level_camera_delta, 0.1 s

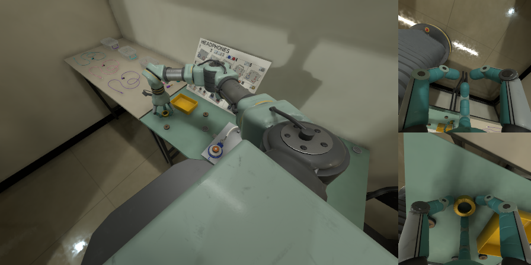R -193 566 526, 0 100 0, 74 0 68, 48, tips 0 -32 147, 28 16 146, -27 16 146. L -468 384 -98, 0 100 0, -96 0 -28, 22, tips 0 19 133, 17 -10 132, -17 -9 133. Base. Head -41 55. Camera 584, 0 82 57, 100 0 0

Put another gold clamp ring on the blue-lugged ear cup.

R500500500500500500492t500505500i496498500m504498500 L500500500500500500501t500499500i500500500m500500500 B500500500 E501500
